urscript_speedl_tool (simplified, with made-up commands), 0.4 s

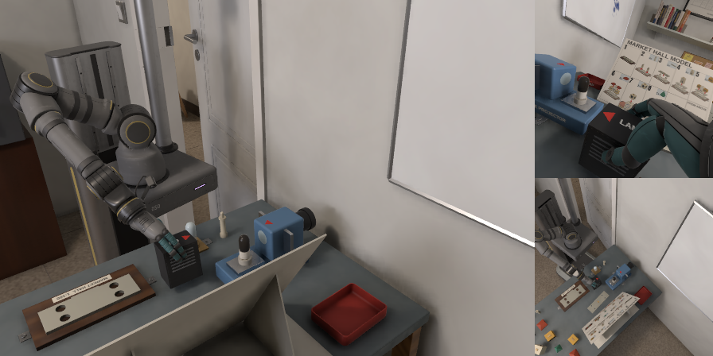R -220 610 813, 46 88 11, 52 -17 -84, 52, tips 15 8 105, 18 72 105, 4 72 105. Base. Camera 700, -1 47 88, 100 3 0

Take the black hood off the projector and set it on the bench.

speedl(in_tool([-0.006, 0.001, 0.024, 0.08, -0.03, 0.03]), a=5)
rq_move(139)
set_thumb([0.000, 0.000, 0.000])
set_index([0.000, 0.000, 0.000])
set_middle([0.000, 0.000, 0.000])
set_base([0.000, 0.000, 0.000])
